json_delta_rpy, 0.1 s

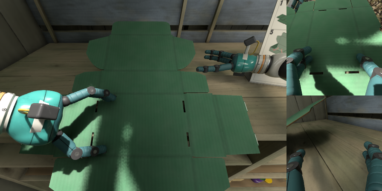R 623 -243 835, 52 83 -18, 85 -53 0, 126, tips 0 -75 145, 12 74 147, -12 74 147. L 352 91 815, 34 -71 -62, -84 6 -54, 100, tips 0 59 145, 12 -58 147, -12 -58 147. Base. Head 0 42. Camera 192 0 1042, 74 0 -67, 0 -100 0

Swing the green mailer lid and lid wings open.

{"right": {"position": {"x": 0.0, "y": 1.3, "z": -0.5}}, "left": {"grip": 0.80}}
